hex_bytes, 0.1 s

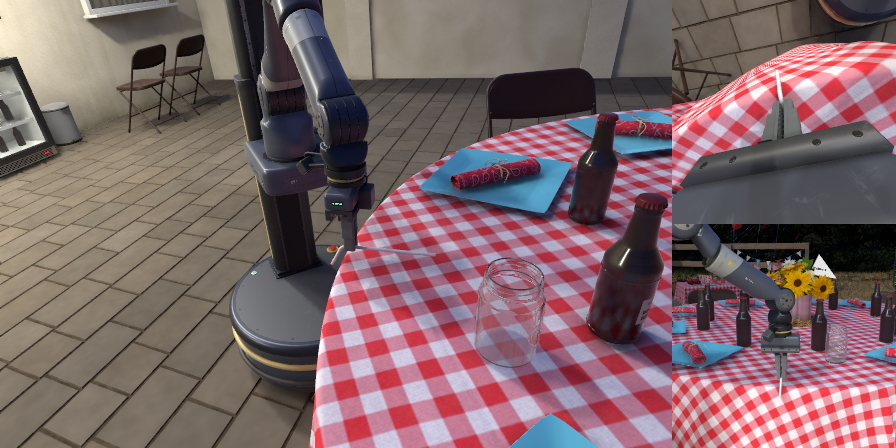R -15 423 650, -2 100 -2, 28 3 96, 5. Camera 472, -5 51 86, 100 10 0

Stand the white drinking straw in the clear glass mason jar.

7DB7C476188383A757F0F
